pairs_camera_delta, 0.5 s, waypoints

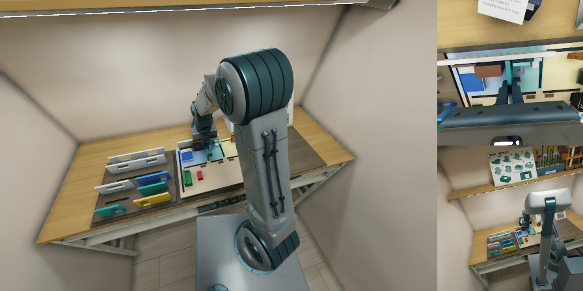R -65 4 729, 0 64 76, 96 -20 17, 7. Base. Camera 644, 0 -65 -76

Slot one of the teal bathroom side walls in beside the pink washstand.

position x=+0 y=+5 z=+5 rotation rx=+0.1 ry=+0.0 rz=-0.1 grip=-1
